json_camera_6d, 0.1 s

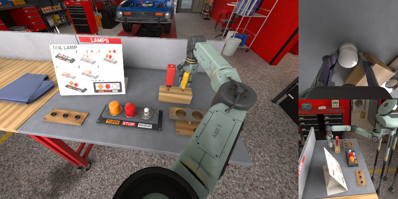R 236 -110 746, 0 71 71, 37 66 -66, 53. Base. Head 8 45. Camera 510, 0 -71 -71
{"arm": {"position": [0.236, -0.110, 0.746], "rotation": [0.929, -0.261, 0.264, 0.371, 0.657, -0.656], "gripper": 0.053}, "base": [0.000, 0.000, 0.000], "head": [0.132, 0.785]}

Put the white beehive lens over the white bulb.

{"arm": {"position": [0.226, -0.118, 0.744], "rotation": [0.929, -0.260, 0.263, 0.370, 0.658, -0.656], "gripper": 0.049}, "base": [0.000, 0.000, 0.000], "head": [0.133, 0.785]}
